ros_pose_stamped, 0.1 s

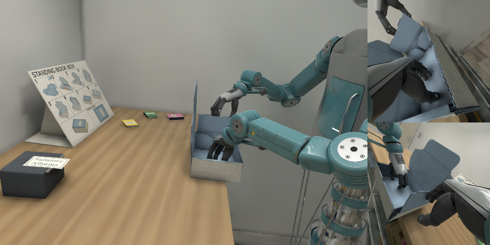R 467 -160 119, 15 26 -95, 83 50 27, 47, tips 15 15 124, 20 77 125, 4 78 125. L 499 43 19, 24 3 -97, -22 98 -2, 48, tips 15 -16 125, 21 -79 125, 4 -78 125. Base. Camera 601 870 439, 2 -95 -32, -100 -5 8
right_pose: {position: {x: 0.4670, y: -0.1600, z: 0.1193}, orientation: {x: 0.479, y: 0.865, z: 0.151, w: 0.003}}
right_gripper: {position: 0.0473}
right_thumb: {thumb_x: 0.0154, thumb_y: 0.0153, thumb_z: 0.1241}
right_index: {index_x: 0.0205, index_y: 0.0774, index_z: 0.1254}
right_middle: {middle_x: 0.0042, middle_y: 0.0779, middle_z: 0.1252}
left_pose: {position: {x: 0.4986, y: 0.0430, z: 0.0187}, orientation: {x: -0.110, y: 0.986, z: 0.003, w: 0.124}}
left_gripper: {position: 0.0478}
left_thumb: {thumb_x: 0.0150, thumb_y: -0.0156, thumb_z: 0.1246}
left_index: {index_x: 0.0212, index_y: -0.0787, index_z: 0.1254}
left_middle: {middle_x: 0.0038, middle_y: -0.0781, middle_z: 0.1252}
base: {forward: 0.0000, left: 0.0000, turn_left: 0.000}

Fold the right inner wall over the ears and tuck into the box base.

right_pose: {position: {x: 0.4715, y: -0.1385, z: 0.1192}, orientation: {x: 0.416, y: 0.899, z: 0.134, w: 0.038}}
right_gripper: {position: 0.0474}
right_thumb: {thumb_x: 0.0153, thumb_y: 0.0154, thumb_z: 0.1241}
right_index: {index_x: 0.0215, index_y: 0.0774, index_z: 0.1254}
right_middle: {middle_x: 0.0042, middle_y: 0.0777, middle_z: 0.1251}
left_pose: {position: {x: 0.4974, y: 0.0460, z: 0.0061}, orientation: {x: -0.109, y: 0.987, z: 0.005, w: 0.120}}
left_gripper: {position: 0.0494}
left_thumb: {thumb_x: 0.0172, thumb_y: -0.0151, thumb_z: 0.1251}
left_index: {index_x: 0.0221, index_y: -0.0797, index_z: 0.1256}
